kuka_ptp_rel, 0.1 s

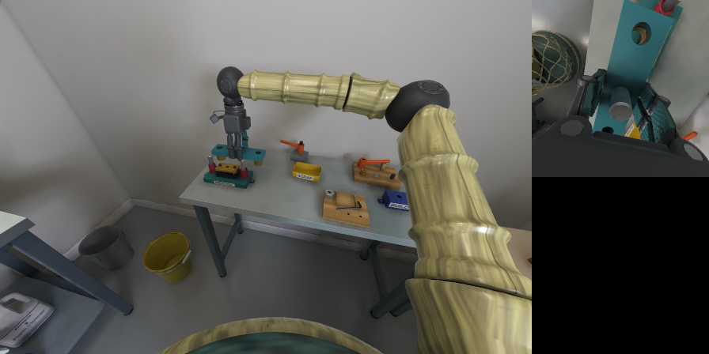R joints 113 24 83 93 110 91 -3, 738 32 1045, 1 0 -100, 94 -33 1, 54. Torso joints 523. Camera 137 -9 1384, 78 -8 -62, -10 -99 0

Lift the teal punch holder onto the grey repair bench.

PTP_REL {A1 0.54, A2 2.10, A3 -0.05, A4 3.18, A5 0.27, A6 -0.22, A7 1.03}
GRIP(43.7)
